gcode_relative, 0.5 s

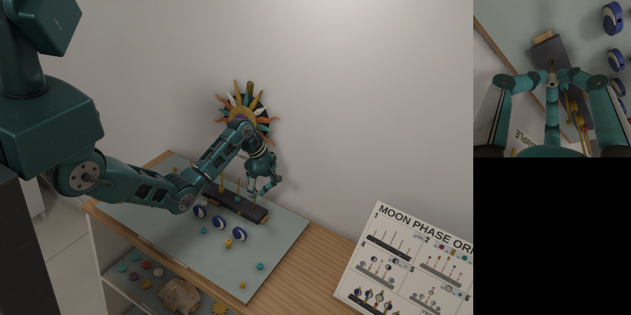R 604 -173 122, 0 0 -100, -52 85 0, 14, tips 0 -16 151, 14 8 151, -13 8 152. Base. Camera -302 -552 952, 72 37 -58, 50 -86 8

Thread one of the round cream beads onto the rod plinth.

G91 G1 X-0.2 Y0.0 Z-40.6 A0.0 B0.0 C0.0 S0.1
